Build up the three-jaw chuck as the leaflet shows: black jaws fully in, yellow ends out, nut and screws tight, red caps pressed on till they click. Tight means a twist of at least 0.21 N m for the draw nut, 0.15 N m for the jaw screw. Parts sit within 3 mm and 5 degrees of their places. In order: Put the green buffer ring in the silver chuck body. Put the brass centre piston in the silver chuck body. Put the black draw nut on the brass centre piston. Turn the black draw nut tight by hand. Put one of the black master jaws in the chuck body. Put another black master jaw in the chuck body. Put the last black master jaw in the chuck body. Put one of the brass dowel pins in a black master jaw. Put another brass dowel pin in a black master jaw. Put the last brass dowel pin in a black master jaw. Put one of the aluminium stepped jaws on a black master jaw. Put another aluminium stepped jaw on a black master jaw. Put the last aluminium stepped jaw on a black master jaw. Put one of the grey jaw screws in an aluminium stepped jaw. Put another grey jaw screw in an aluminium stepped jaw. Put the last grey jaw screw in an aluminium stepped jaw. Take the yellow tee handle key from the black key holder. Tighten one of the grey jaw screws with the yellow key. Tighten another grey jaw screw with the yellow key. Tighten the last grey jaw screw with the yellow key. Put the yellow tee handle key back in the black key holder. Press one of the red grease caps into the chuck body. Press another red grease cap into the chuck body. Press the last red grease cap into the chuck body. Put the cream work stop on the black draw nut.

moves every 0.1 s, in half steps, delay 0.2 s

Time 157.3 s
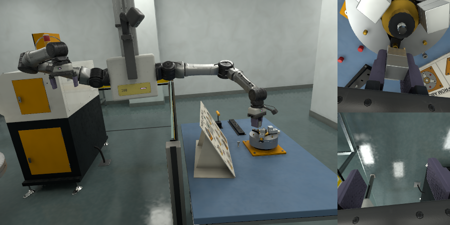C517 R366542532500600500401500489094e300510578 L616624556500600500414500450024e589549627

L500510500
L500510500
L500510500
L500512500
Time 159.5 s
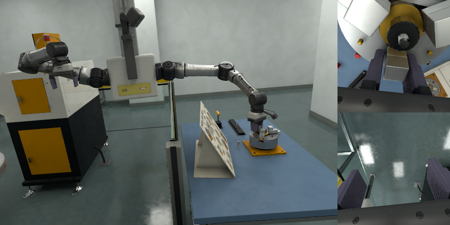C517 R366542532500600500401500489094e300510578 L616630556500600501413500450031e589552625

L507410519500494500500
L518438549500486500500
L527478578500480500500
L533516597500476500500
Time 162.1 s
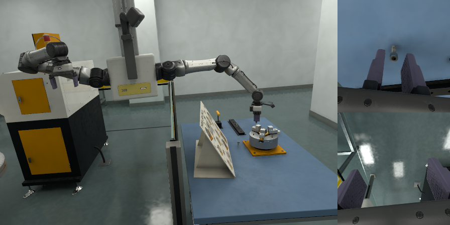C517 R366542532500600500401500489094e300510578 L645646629499600500465500406028e588545645

L500506502
hold
L500500500
L500500500500500500472
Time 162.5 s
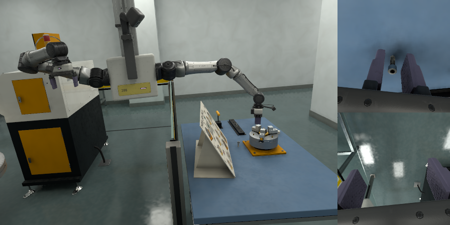C517 R366542532500600500401500489094e300510578 L646649629500600500465500406028e588546643

hold
L500500500
hold
hold
hold
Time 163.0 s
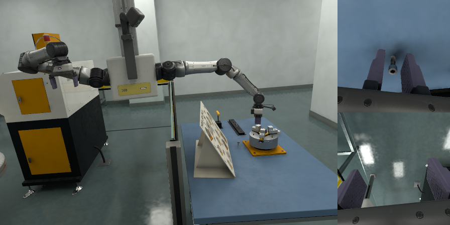C517 R366542532500600500401500489094e300510578 L646649629500600500465500406023e588546643

hold
hold
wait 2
L500474500
L500448498500498500500
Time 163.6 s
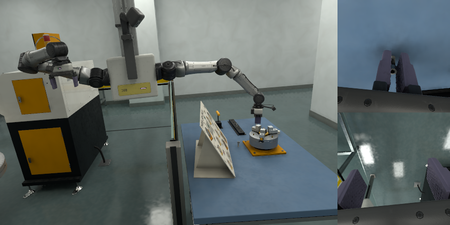C517 R366542532500600500401500489094e300510578 L646649629500600500465500406012e588546643

L499430488
L497430468500496500500
L496442439500492500500
L495460417498490500500
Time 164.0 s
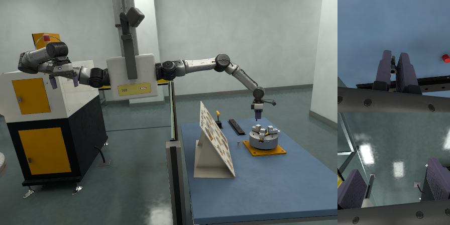C517 R366542532500600500401500489094e300510578 L645638627500600500466500406012e587541649

L494472399498488500500
L492474389500486500500
L493474383500486502500
L493474383500486500500
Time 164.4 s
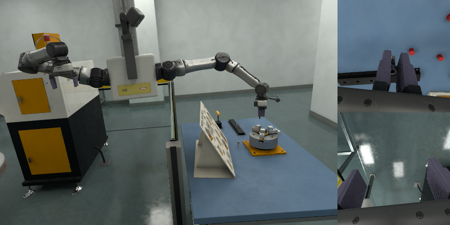C517 R366542532500600500401500489094e300510578 L644629609500600500474500403012e587538649

L493474383500486500500
L493474383500486500500
L493474383500486500500
L493472383500486500500
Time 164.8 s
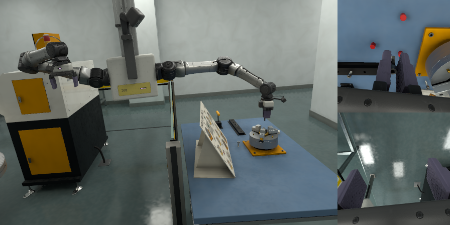C517 R366542532500600500401500489094e300510578 L643623584500600500484500401012e589544638

L493474384500486500500e493526409
L492476389500486498500
L494478405500490498500
L496488429500492500500
